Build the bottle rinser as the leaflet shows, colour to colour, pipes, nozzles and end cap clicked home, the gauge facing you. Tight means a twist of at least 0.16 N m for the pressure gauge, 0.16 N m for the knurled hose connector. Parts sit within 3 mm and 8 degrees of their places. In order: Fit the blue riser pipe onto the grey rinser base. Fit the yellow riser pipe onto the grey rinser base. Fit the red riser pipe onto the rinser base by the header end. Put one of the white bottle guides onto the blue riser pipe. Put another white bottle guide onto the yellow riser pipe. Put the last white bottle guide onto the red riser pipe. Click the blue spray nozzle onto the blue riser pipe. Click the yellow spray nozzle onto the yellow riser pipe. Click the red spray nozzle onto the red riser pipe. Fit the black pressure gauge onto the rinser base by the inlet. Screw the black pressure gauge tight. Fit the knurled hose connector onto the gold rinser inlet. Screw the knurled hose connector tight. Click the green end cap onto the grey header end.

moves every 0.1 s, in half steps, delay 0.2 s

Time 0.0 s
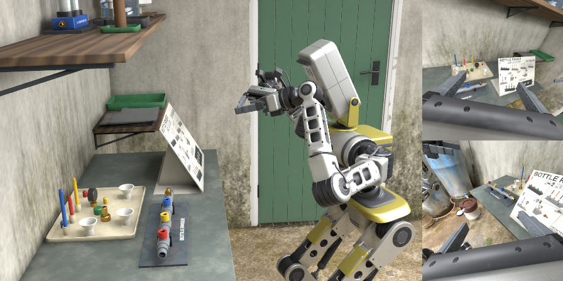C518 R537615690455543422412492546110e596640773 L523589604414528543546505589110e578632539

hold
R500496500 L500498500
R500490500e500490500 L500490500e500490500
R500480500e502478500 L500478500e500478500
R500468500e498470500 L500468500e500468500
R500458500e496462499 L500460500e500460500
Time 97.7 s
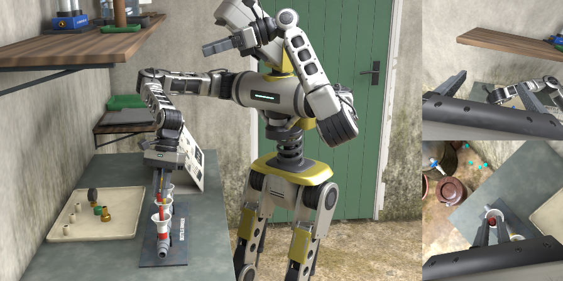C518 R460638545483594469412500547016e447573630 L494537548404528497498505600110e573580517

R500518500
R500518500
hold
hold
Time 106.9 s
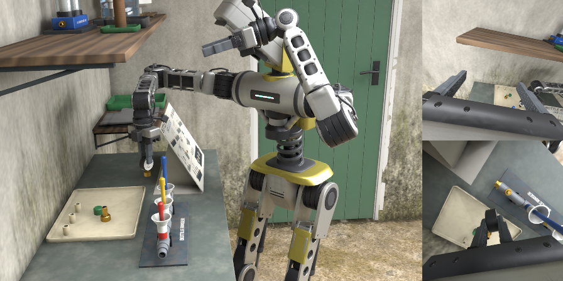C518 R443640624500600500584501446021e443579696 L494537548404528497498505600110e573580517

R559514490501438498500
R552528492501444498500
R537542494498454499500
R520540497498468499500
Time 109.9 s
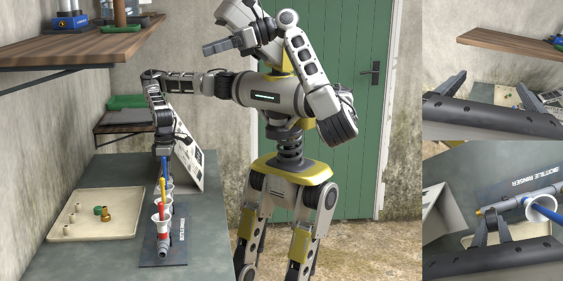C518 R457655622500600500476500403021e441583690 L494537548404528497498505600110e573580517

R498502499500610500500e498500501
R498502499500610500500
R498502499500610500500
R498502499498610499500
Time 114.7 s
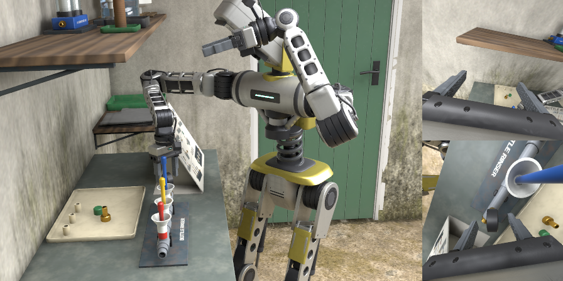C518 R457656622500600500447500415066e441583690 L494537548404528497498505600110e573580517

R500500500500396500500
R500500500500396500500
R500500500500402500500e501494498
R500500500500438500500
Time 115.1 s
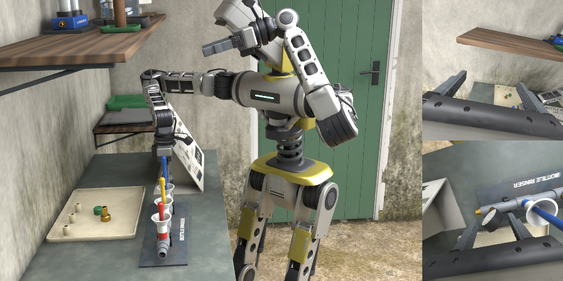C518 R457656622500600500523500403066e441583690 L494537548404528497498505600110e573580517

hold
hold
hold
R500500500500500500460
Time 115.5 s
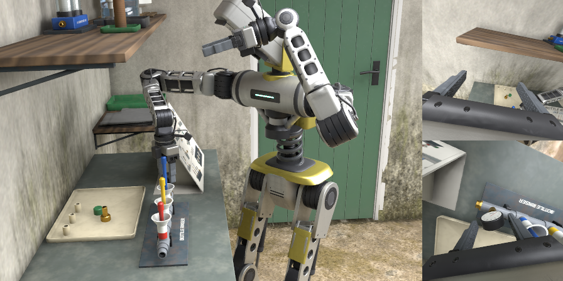C518 R457656622500600500557500418066e441582690 L494537548404528497498505600110e573580517

R500500500500500500460
R500500500500500500460
R500500500500500500490
R500500500500524500490
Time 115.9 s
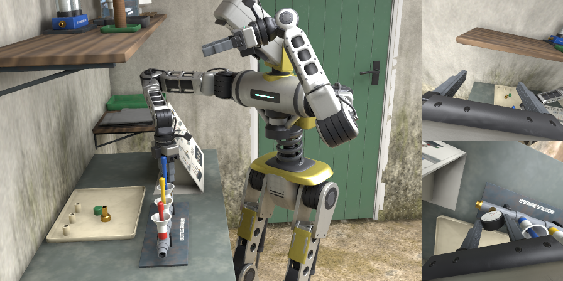C518 R457656622500600500557500418048e441582690 L494537548404528497498505600110e573580517

R500500500500566500490
R500500500500594500500
R500500500500604500500e500498500 Le500502500
R500500500500604500500
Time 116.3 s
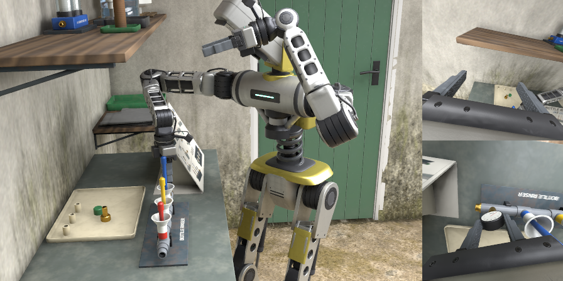C518 R457656622500600500519500402048e441583690 L494537548404528497498505600110e573580517

R500500500500604500500
R500500500500604500500
R500500500500606500500
R500500500500606500500e498500499
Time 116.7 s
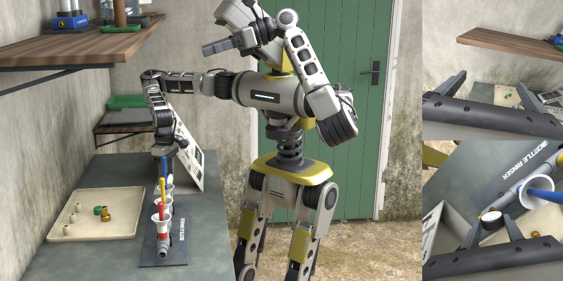C518 R457656622500600500444500417048e441583690 L494537548404528497498505600110e573580517

R500500500500604500500
R500500500500604500500
R498500499500604500500
R498498499500604500500e498498499
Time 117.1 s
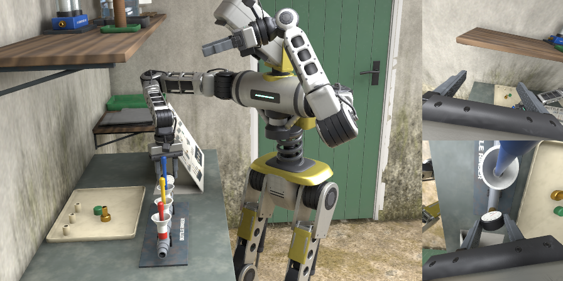C518 R457656622500600500402500482048e441584690 L494537548404528497498505600110e573580517

R498498499500606500500
R498498499500606500500
R498498499500604500500
R498498499500604500500e498496499
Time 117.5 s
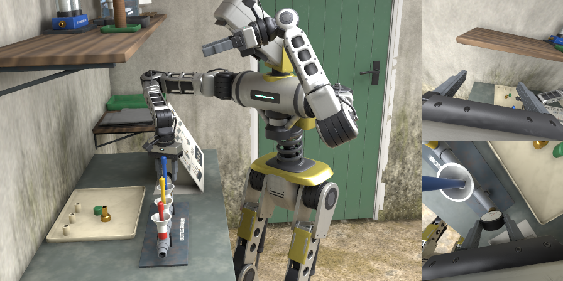C518 R457656622500600500418500557048e441584690 L494537548404528497498505600110e573580517

R498498499500606500500
R498498499500606500500
R498498499500604500500
R498498499500604500500
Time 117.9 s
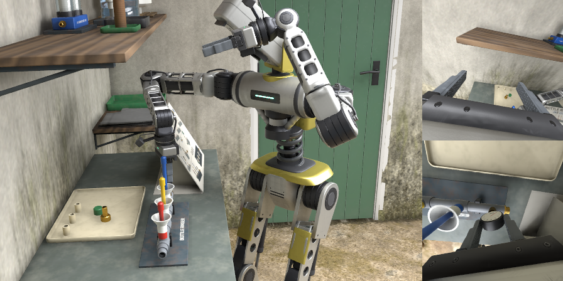C518 R457656622500600500482500598048e441585690 L494537548404528497498505600110e573580517

R498498499500606500500
R498498499500606500500e500500500
R498498499500604500500
R498498499500580500500
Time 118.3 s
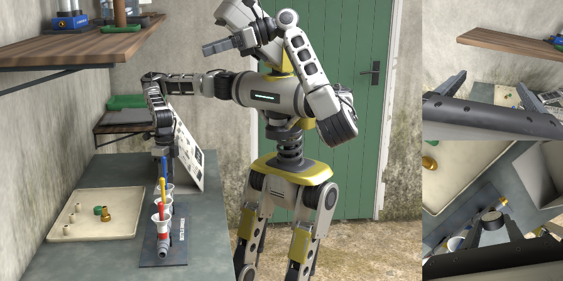C518 R457656622500600500557500582048e441586690 L494537548404528497498505600110e573580517

R498498499500540500500
hold
hold
R498498501500500500518
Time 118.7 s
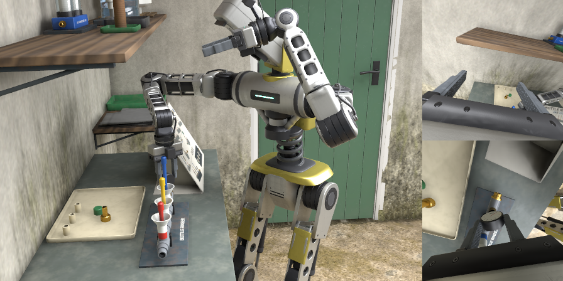C518 R457656622500600500583500556048e441586691 L494537548404528497498505600110e573580517

hold
R500498500
hold
R502500501500492500500
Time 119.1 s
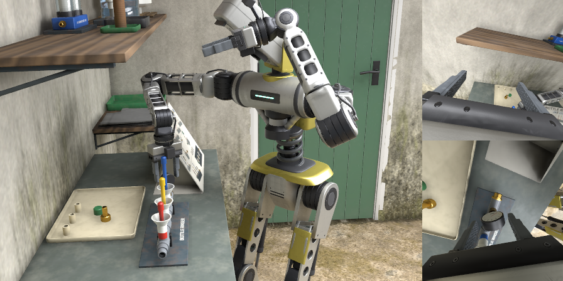C518 R457656622500600500583500556066e441586691 L494537548404528497498505600110e573580517

R500500500500456500500
R500500500500416500500e498492499
R500500500500398500500
R500500500500396500500
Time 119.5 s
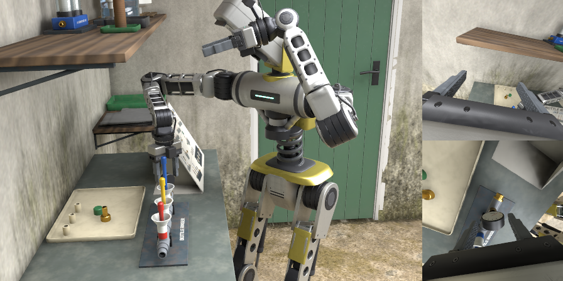C518 R457656622500600500561500579066e441585691 L494537548404528497498505600110e573580517

R500502500500396500500
R500500500500396500500
R500500500500396500500e498492501
R500500500500396500500
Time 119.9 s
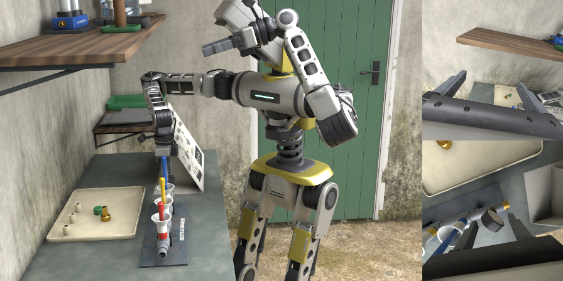C518 R457656622500600500487500599066e441585690 L494537548404528497498505600110e573580517

R501500498498396499500
R500500500498396499500
R500500500500394500500
R500500500499394502500e496492499
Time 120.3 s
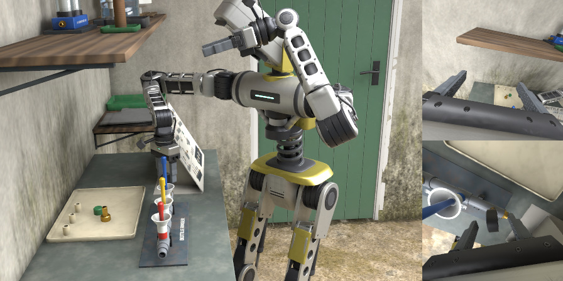C518 R457656622501600500421501561066e441584690 L494537548404528497498505600110e573580517

R500500500500396500500
R500498500500396500500
R500500500500396500500
R500500500500396500500
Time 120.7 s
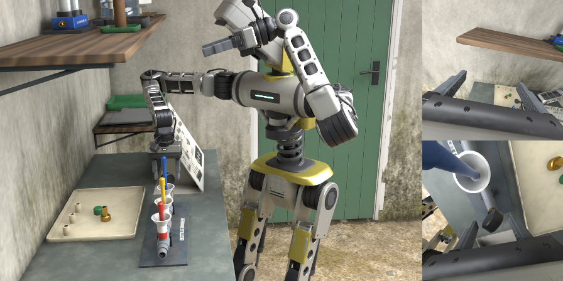C518 R457656622500600500401500487066e441584690 L494537548404528497498505600110e573580517

R499500502500396500500
R500500500500396500500e498494499
R500500500500396500500
R500500500500396500500
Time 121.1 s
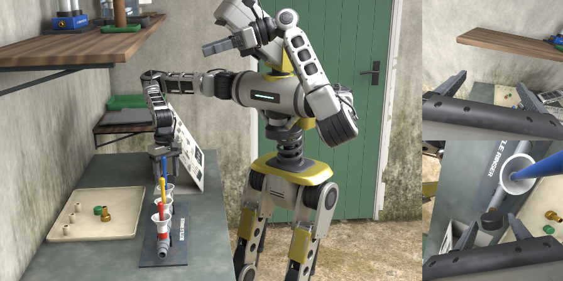C518 R457656622500600500439500421066e441583690 L494537548404528497498505600110e573580517

R500500500500396500500
R500500500500396500500e500494500 Le500502500
R500500500500396500500
R500500500500402500500
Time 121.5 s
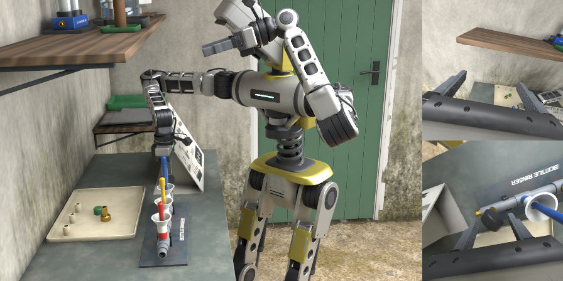C518 R457656622500600500512500401066e441583690 L494537548404528497498505600110e573580517

R500500500500438500500
R500500500500478500500
hold
hold
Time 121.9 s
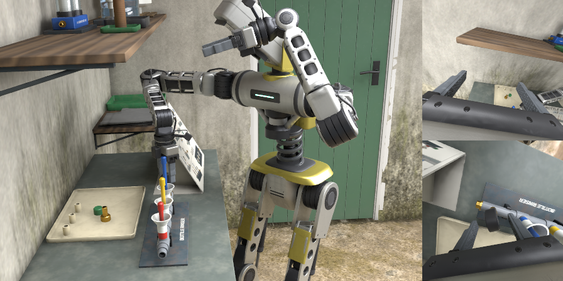C518 R457656622500600500556500417066e441583690 L494537548404528497498505600110e573580517

hold
R500500500500500500460
R500500500500500500460
R500500500500500500460
R500500500500500500474
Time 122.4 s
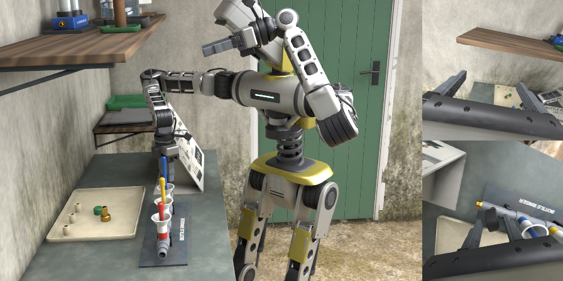C518 R457656622500600500556500417026e441583690 L494537548404528497498505600110e573580517

R500500500500508500500
R500500500500544500500
R500500500500582500500e500496500 Le500502500
R500500500500600500500
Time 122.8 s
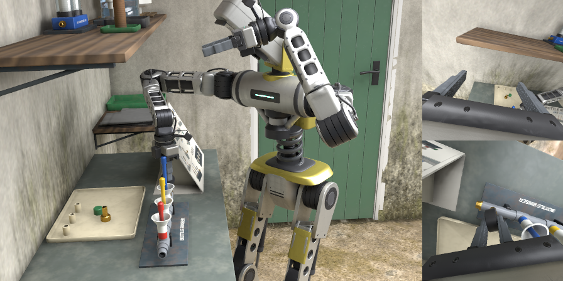C518 R457656622500600500544500410021e441583690 L494537548404528497498505600110e573580517

R500500500500604500500
R500500500500606500500
R500500500500606500500
R500500500500604500500e498500499
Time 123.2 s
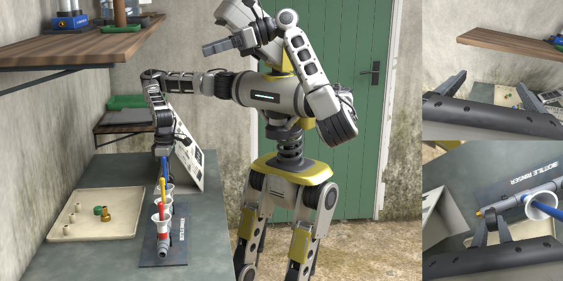C518 R457656622500600500470500405021e441583690 L494537548404528497498505600110e573580517

R500500500500604500500
R500500500500604500500
R498500499500604500500
R498500499500606500500e500498500 Le500502500
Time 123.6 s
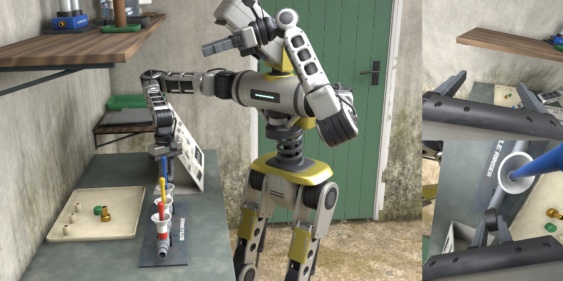C518 R457656622500600500411500454021e441584690 L494537548404528497498505600110e573580517

R498500499500606500500
R498500499500604500500
R498500499500604500500
R498500499500604500500
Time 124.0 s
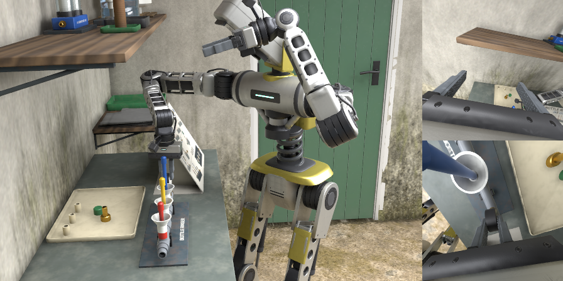C518 R457656622500600500405500530021e441584690 L494537548404528497498505600110e573580517

R498500499500606500500e499498502
R498498499500606500500
R498498499500604500500
R498498499500604500500
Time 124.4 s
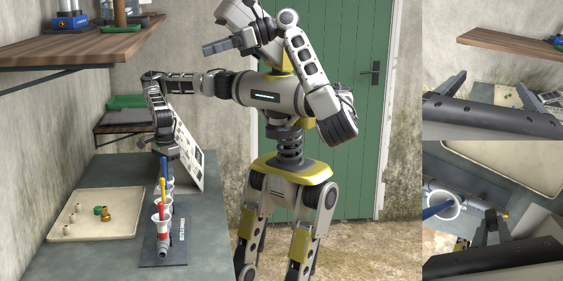C518 R457656622500600500454500589021e441585690 L494537548404528497498505600110e573580517

R498498499500606500500e499500502
R498498499500606500500
R498498499500604500500
R498498499500604500500
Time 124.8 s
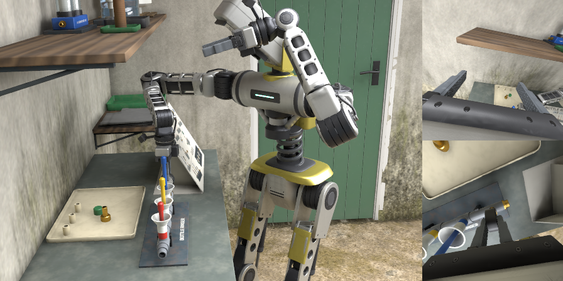C518 R457656622500600500531500595021e441585690 L494537548404528497498505600110e573580517

R498498499500598500500e499498502
R498498499500562500500
hold
hold
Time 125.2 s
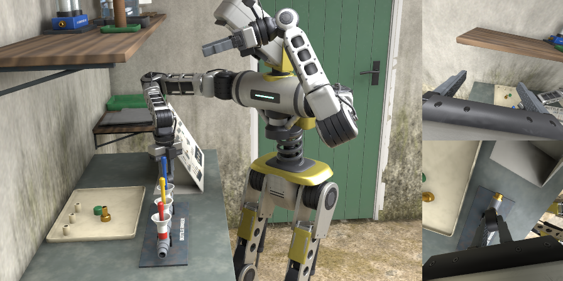C518 R457656622500600500582500557021e441586690 L494537548404528497498505600110e573580517

R498498499500500500500
hold
R498498499500500500540
R498498499500500500540
R500498500500498500537
hold
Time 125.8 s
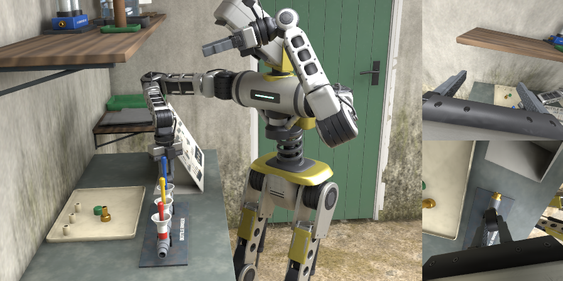C518 R457656622500600500583500556045e441585690 L494537548404528497498505600110e573580517

hold
hold
R500500500500492500500
R500500500500456500500
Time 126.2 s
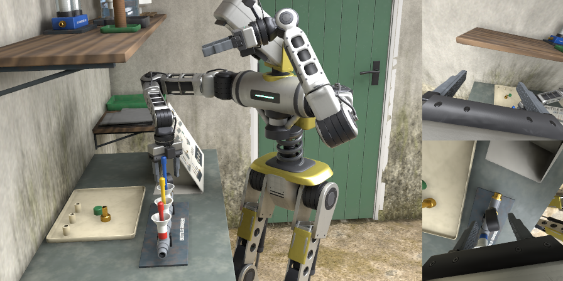C518 R457656622500600500583500556066e441585690 L494537548404528497498505600110e573580517

R500500500500418500500
R499500502500400500500
R499500502500396500500e499492498
R500500500500396500500
